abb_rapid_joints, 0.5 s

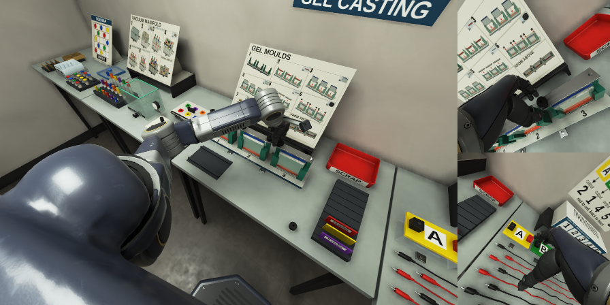R joints 80 66 -63 111 62 -87 17, 452 -359 204, 0 0 -100, 100 0 0, 96, tips 15 -12 123, 21 106 124, 4 106 125, -13 107 122, -28 104 102. L joints 42 67 -74 89 42 -76 41, 595 196 133, 0 0 -100, -100 -2 0, 31, tips 16 -23 125, 24 -69 125, 7 -69 125, -10 -40 66, -21 -39 59. Torso joints 558. Base. Head 37 49. Camera 95 47 617, 53 40 -75, 60 -80 0
T_ROB_R: MoveAbsJ [80.3,65.8,-63.1,111.3,61.7,-87.1,17.2], vmax, fine, tool0;
T_ROB_R: g_MoveTo 96.0;
T_ROB_R: Set_thumb [14.9,-12.0,123.1];
T_ROB_R: Set_index [21.1,105.6,124.2];
T_ROB_R: Set_middle [4.0,106.3,125.3];
T_ROB_R: Set_ring [-12.5,106.7,121.6];
T_ROB_R: Set_little [-28.2,104.4,102.2];
T_ROB_L: MoveAbsJ [42.1,67.3,-73.6,88.6,42.0,-76.2,40.9], vmax, fine, tool0;
T_ROB_L: g_MoveTo 30.8;
T_ROB_L: Set_thumb [16.3,-23.1,124.6];
T_ROB_L: Set_index [23.6,-69.0,125.5];
T_ROB_L: Set_middle [6.6,-68.9,124.9];
T_ROB_L: Set_ring [-9.7,-40.2,65.7];
T_ROB_L: Set_little [-21.4,-39.2,59.4];
Set_torso [558.2];
Set_base [0.0,0.0,0.0];
Set_head [37.1,48.7];

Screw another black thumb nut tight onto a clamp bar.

T_ROB_R: MoveAbsJ [80.3,65.8,-63.2,111.3,61.7,-87.0,17.1], vmax, fine, tool0;
T_ROB_L: MoveAbsJ [40.3,66.9,-74.0,89.4,40.7,-77.3,43.1], vmax, fine, tool0;
T_ROB_L: g_MoveTo 29.3;
T_ROB_L: Set_thumb [14.5,-24.5,124.3];
T_ROB_L: Set_index [23.6,-69.2,125.5];
T_ROB_L: Set_middle [6.5,-68.5,125.0];
T_ROB_L: Set_ring [-9.7,-39.8,65.4];
T_ROB_L: Set_little [-21.1,-39.3,58.9];
Set_base [0.2,0.5,0.0];
